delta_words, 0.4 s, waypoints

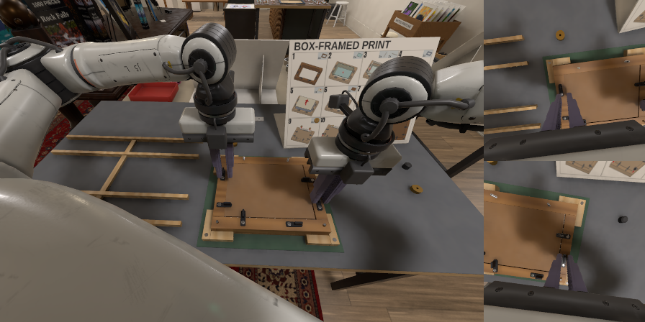R 180 366 199, 0 100 0, 100 0 -3, 14. L -42 350 260, 0 100 -1, 100 0 -1, 14. Base. Camera 420, 0 77 64, 100 0 0

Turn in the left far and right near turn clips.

R down 1 tipaway 0 L left 9 down 18 away 19 tipaway 0 B500500500
